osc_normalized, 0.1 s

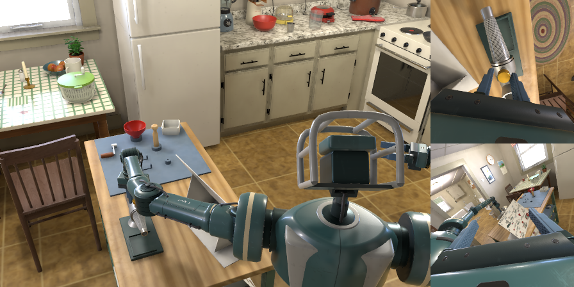R 386 -159 529, 24 97 -7, 93 -25 -28, 110. L 391 686 185, 1 0 -100, -4 100 0, 36. Base. Camera -773 149 1248, 83 16 -54, 19 -98 0

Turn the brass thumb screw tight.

[0.000, 0.000, 0.000, 0.000, 0.000, 0.000, -1.00, 0.002, 0.001, 0.000, -0.010, -0.005, 0.027, 0.34, 0.000, 0.000, 0.000]
